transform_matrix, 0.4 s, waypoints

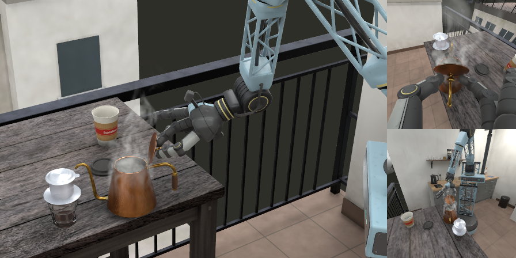R 693 -122 1182, 80 27 -54, 32 -95 1, 30, tips 0 -28 176, 30 120 161, 0 25 178, -30 124 157. Camera 317 1315 2062, 18 -86 -49, -98 -21 2
matrix: 0.508 0.320 0.800 0.693 0.177 -0.947 0.267 -0.122 0.843 0.006 -0.538 1.182; gripper: 0.030; thumb: 0.000 -0.028 0.176; index: 0.030 0.120 0.161; middle: 0.000 0.025 0.178; ring: -0.030 0.124 0.157

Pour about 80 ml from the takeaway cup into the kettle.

matrix: 0.508 0.320 0.800 0.668 0.177 -0.947 0.267 -0.148 0.843 0.006 -0.538 1.202; gripper: 0.031; index: 0.030 0.125 0.156; middle: 0.000 0.026 0.177; ring: -0.030 0.124 0.158
